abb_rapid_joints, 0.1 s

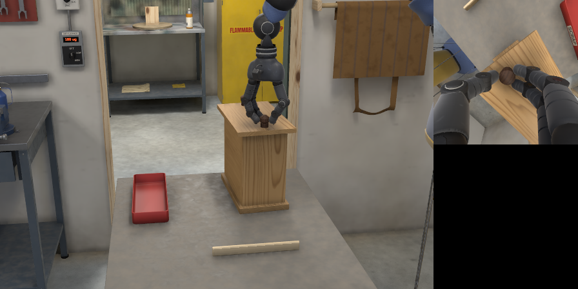R joints 140 17 -143 121 -38 26 -151, 652 -93 306, -1 2 -100, 90 -43 -2, 24, tips 0 -24 176, 15 23 178, -15 22 178. Torso joints 794. Base. Camera 668 1509 797, 8 -94 -34, -100 -8 -1
MoveAbsJ [139.9,16.9,-142.6,120.7,-38.1,26.2,-151.3], vmax, fine, tool0;
g_MoveTo 23.7;
Set_thumb [0.0,-23.9,176.4];
Set_index [15.2,22.5,178.0];
Set_middle [-15.2,22.1,177.7];
Set_torso [794.5];
Set_base [0.0,0.0,0.0];

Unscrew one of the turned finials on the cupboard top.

MoveAbsJ [135.6,21.6,-135.7,120.5,-46.7,24.3,-140.3], vmax, fine, tool0;
g_MoveTo 25.8;
Set_thumb [0.0,-24.9,175.7];
Set_index [15.2,23.0,178.1];
Set_middle [-15.2,23.3,176.7];
Set_base [0.1,0.2,0.0];
